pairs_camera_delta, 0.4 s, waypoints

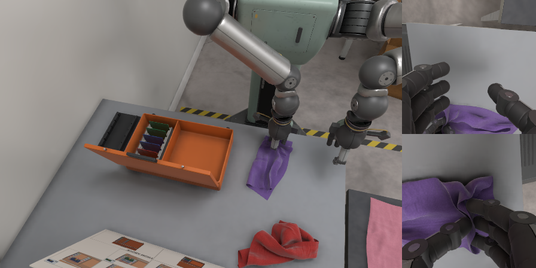R 274 32 995, 12 53 84, 43 -79 44, 0, tips 0 -6 141, 23 6 144, 0 11 146, -23 6 144. L 424 55 851, 9 55 83, -29 81 -50, 44, tips 0 32 145, 23 -31 147, 0 -30 147, -23 -30 147. Base. Camera 896, -9 -55 -83

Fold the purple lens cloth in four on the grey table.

R: position x=-4 y=-4 z=-20 rotation rx=-1.0 ry=-0.4 rz=+0.4 thumb thumb_x=+0 thumb_y=+5 thumb_z=-2 index index_x=+0 index_y=-2 index_z=+0 middle middle_x=+0 middle_y=-6 middle_z=-1 ring ring_x=+0 ring_y=-2 ring_z=+0 | L: position x=+0 y=+0 z=+0 grip=+1 thumb thumb_x=+0 thumb_y=+0 thumb_z=+0 middle middle_x=+0 middle_y=+0 middle_z=+0 | base forward=+0 left=+0 turn_left=+0.0
